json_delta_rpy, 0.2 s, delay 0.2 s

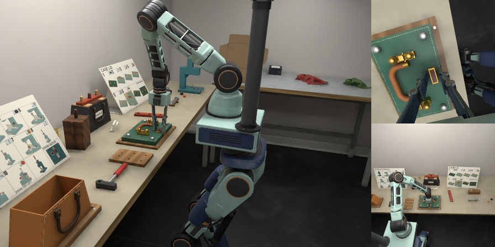R 383 -184 53, 0 1 -100, -100 -5 0, 32. Base. Camera -178 1207 638, 27 -90 -35, -95 -30 4

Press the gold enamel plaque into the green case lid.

{"arm": {"position": {"x": -0.8, "y": 0.6, "z": 26.8}}}
